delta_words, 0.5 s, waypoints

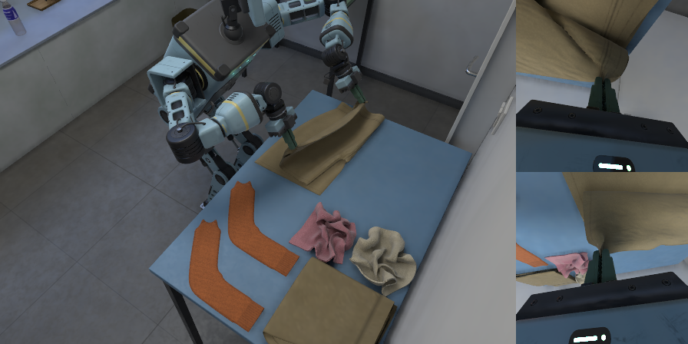R 93 1018 953, 40 87 -28, 56 1 83, 3. L 384 1064 1235, 57 73 -39, 57 -1 82, 3. Base. Camera 1962, -2 77 63, 100 3 0

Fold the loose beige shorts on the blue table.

R right 48 up 50 near 33 tipnear 1 tipright 2 close 3 L right 29 up 27 near 21 tipnear 1 tipright 1 close 2
